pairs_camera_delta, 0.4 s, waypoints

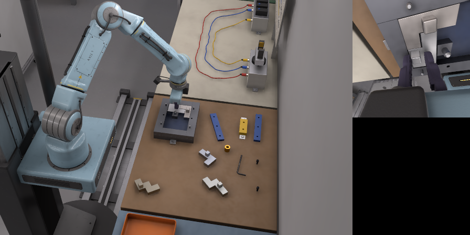R 5 -66 1856, -2 72 70, -16 69 -71, 22. Base. Camera 2163, 2 -71 -70

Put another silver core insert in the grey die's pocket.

position x=+5 y=-4 z=-23 rotation rx=+0.0 ry=-1.0 rz=-1.1 grip=-1 | base forward=+0 left=+0 turn_left=+0.0
